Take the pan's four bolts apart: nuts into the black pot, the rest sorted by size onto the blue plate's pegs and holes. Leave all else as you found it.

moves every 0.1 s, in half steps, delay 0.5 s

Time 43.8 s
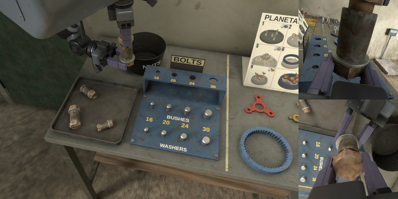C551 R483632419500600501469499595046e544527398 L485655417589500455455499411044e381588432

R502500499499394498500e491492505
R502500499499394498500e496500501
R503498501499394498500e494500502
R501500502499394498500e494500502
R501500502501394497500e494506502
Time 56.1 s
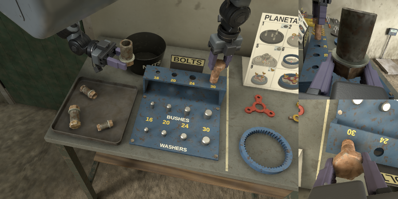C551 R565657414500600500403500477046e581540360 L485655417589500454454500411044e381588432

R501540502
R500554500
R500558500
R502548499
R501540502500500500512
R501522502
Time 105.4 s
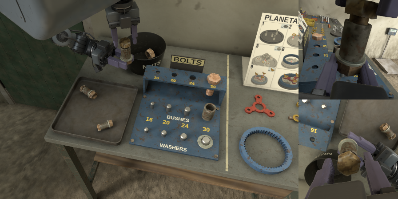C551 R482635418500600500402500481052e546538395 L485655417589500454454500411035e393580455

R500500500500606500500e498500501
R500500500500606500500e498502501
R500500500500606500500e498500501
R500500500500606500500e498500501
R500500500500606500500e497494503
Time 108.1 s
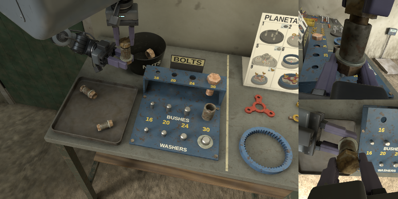C551 R482635418500600500600500503037e546542394 L485655417589500454454500411035e393580455

R500498500500396500500
R500498500500394500500e492464514
R500498500498394501500
R500498500498394501500
R499498498498394501500e495486504
R499500498498394501500
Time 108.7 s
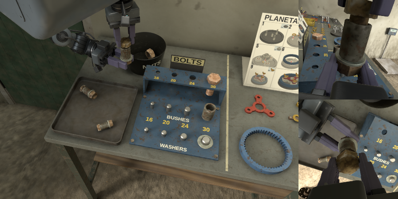C551 R482635418500600500590500544036e546539395 L485655417589500454454500411035e393580455

R499500498498394501500e500500500
R499500498498394501500e500504500
R499500498497394499500e498504501
R499498498497394499500e498500501
R499500498497394499500e500500500
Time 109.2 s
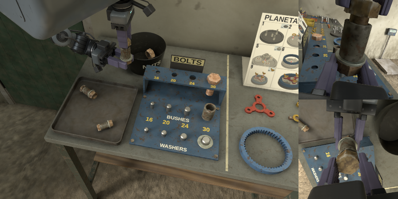C551 R482634419500600501511499599036e544531397 L485655417589500454454499411035e393580455

R501500497497392499500e498498501
R501500497497392499500e500500500
R501500497497394499500e498504501
R501500497497394499500e498502501
R501500497497394499500e496500501
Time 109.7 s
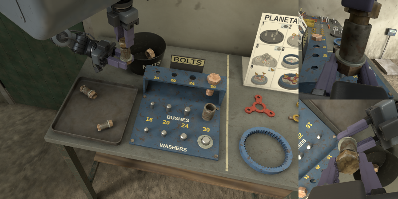C551 R482634419500600501422499562036e544530398 L485655417589500454454500411035e393580455

R501500497497394499500e496498501
R501500497497394499500e496502501
R501500497499394498500e498500501
R502500499499394498500e498504501
R504500499499394498500e496498501
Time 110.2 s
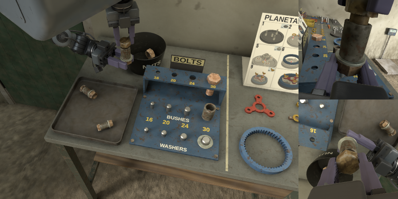C551 R482634419499600501406500466036e544530398 L485655417589500454454500411035e393580455

R502500499499394498500e496500501
R502498499499394498500e493492505
R502500499499402498516e498504501
R502498499499438498500e501510497
R502500499
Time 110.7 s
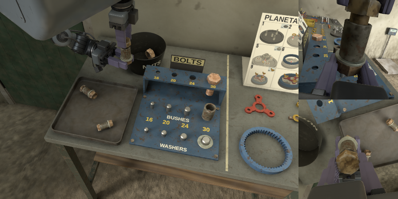C551 R482634418499600501478501402036e544530398 L485655417589500454454500411035e393580455

hold
R501500502500500500500
hold
hold
hold
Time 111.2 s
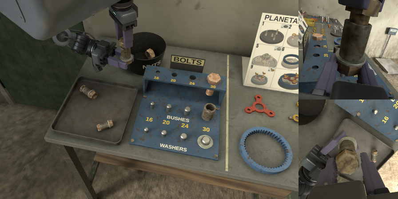C551 R482634418500600500553500415049e544530398 L485655417589500454454500411035e393580455

R500500500500546500500
R500500500500590500500
R500500500500604500500
R500500500500606500500
R500500500500606500500e501510497
R500500500500606500500e498500501
R498500501500606500500e497494503
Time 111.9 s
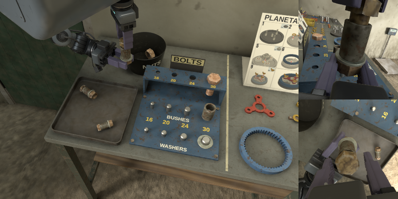C551 R482634418500600500531500405052e544532397 L485655417589500454454500411035e393580455

R500500500500606500500e498500501
R500500500500606500500e498498501
R501500502500606500500
R501500502500606500500e500502500
R500500500500606500500e500502500
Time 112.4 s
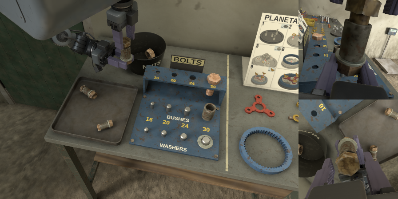C551 R482634418500600500437500423052e546537395 L485655417589500454454500411035e393580455

R500498500500606500500e499494503
R500500500500606500500
R500500500500606500500e500498500
R500500500500606500500e498498501
R501500502500606500500e497492503
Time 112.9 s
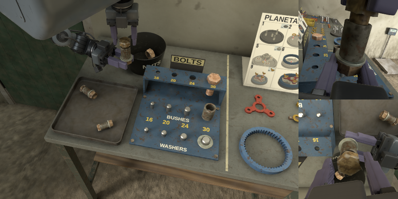C551 R482634418500600500401500512052e546537395 L485655417589500454454500411035e393580455

R500502500500606500500e498502501
R500500500500606500500e499494503
R500498500500606500500
R500498500500606500500e498500501
R500500500498606501500e500500500
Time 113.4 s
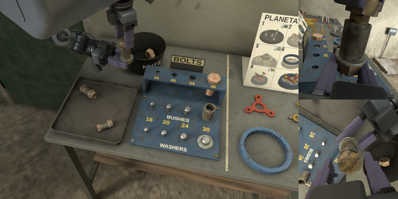C551 R482634418500600500457500590052e546537395 L485655417589500454454500411035e393580455

R500500500500606500500e499494503
R500500500500606500500e500502500
R500500500500606500500
R500500500500598500500e501504497
R500500500500562500500
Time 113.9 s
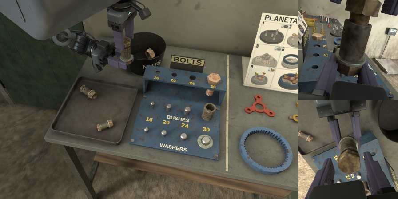C551 R482634418500600500553500585052e546537395 L485655417589500454454500411035e393580455

Re501492502
hold
R500500500500500500471
hold
hold
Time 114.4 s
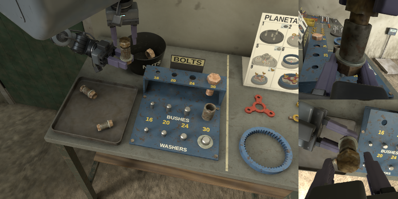C551 R482634418500600500600500507052e546539395 L485655417589500454454500411035e393580455

hold
hold
hold
hold
hold
hold
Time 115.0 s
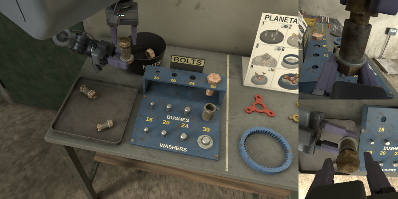C551 R482634418500600500600500503051e546538395 L485655417589500454454500411035e393580455

hold
R500500500500454500500
R500500500500408500500e493468511
R500498500500392500500
R500498500500392500500
R498500501500392500500e494482507
R498500501498390501500
R498498501498390501500e500500500
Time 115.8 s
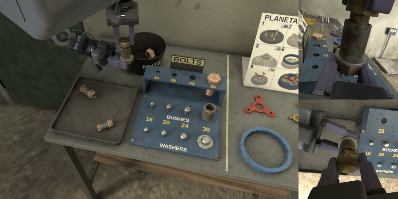C551 R482634418500600500599500516036e546537395 L485655417589500454454500411035e393580455

R499498498498392501500
R499500498498392501500e500500500
R499500498498390501500e500502500
R499500498498392501500e503510497
R499500498497392499500e500498500
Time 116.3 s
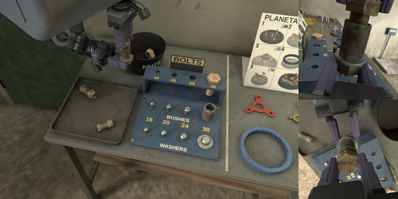C551 R482634418500600501537499593036e543529398 L485655417589500454454499411035e393580455

R499500496496390500500e498500501
R500500496496390500500e500504500
R500500496497392499500e500500500
R501500497497392499500e500500500
R501500497497390499500e498500501
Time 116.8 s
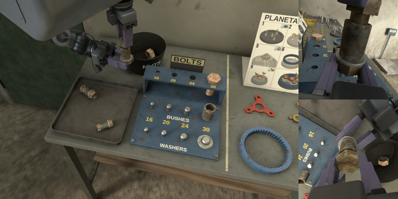C551 R482634419500600502439499580036e544529398 L485655417589500454454500411035e393580455

R501500497497390499500e501508497
R501500497497392499500
R501500497497392499500e498502501
R503500497499392498500e498504501
R503498497499398498500e498502501
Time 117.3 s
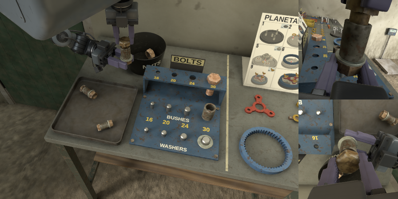C551 R482633419500600501401500489036e544529398 L485655417589500454454500411035e393580455

R504492499497436499500
R502486499497478499500
R502486499
hold
hold
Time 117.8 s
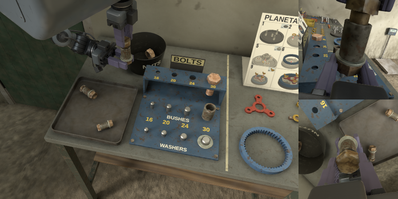C551 R482633418499600501458500409036e544529398 L485655417589500454454500411035e393580455

hold
R501466502
R501436502e512470498
R503426503e512464498
R509432501500504500500e514462497
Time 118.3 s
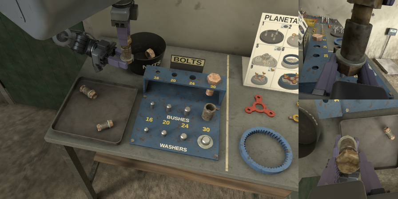C551 R482631418500600500486500401036e544528398 L485655417589500454454500411035e393580455

R532458501500512500500e534472483
R562490500500520500500e546472474
R592514500500534500500e559476463
R610524501500546500500e573492451
R618530500500556500500
